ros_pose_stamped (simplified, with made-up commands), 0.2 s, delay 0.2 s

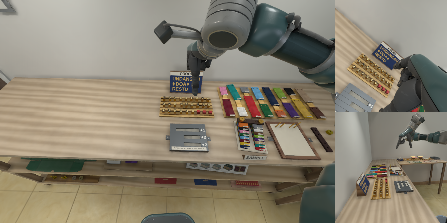R 479 -97 373, 0 0 -100, 100 0 0, 72, tips 15 -12 123, 16 105 124, 6 44 74, -10 40 66, -21 39 60. Base. Camera 130 -5 651, 62 -3 -78, -5 -100 0
pose: {position: {x: 0.4793, y: -0.0966, z: 0.3725}, orientation: {x: -0.707, y: -0.707, z: 0.000, w: 0.001}}
gripper: {position: 0.0718}
thumb: {thumb_x: 0.0151, thumb_y: -0.0123, thumb_z: 0.1230}
index: {index_x: 0.0156, index_y: 0.1054, index_z: 0.1238}
middle: {middle_x: 0.0060, middle_y: 0.0436, middle_z: 0.0744}
ring: {ring_x: -0.0100, ring_y: 0.0397, ring_z: 0.0662}
little: {little_x: -0.0209, little_y: 0.0388, little_z: 0.0599}
base: {forward: 0.0000, left: 0.0000, turn_left: 0.000}

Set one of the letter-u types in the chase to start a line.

pose: {position: {x: 0.4784, y: -0.0968, z: 0.3728}, orientation: {x: -0.707, y: -0.707, z: 0.000, w: 0.002}}
gripper: {position: 0.0717}
thumb: {thumb_x: 0.0149, thumb_y: -0.0120, thumb_z: 0.1231}
index: {index_x: 0.0158, index_y: 0.1056, index_z: 0.1242}
middle: {middle_x: 0.0060, middle_y: 0.0436, middle_z: 0.0742}
ring: {ring_x: -0.0100, ring_y: 0.0398, ring_z: 0.0659}
little: {little_x: -0.0206, little_y: 0.0388, little_z: 0.0600}
base: {forward: 0.0197, left: 0.0562, turn_left: -0.052}
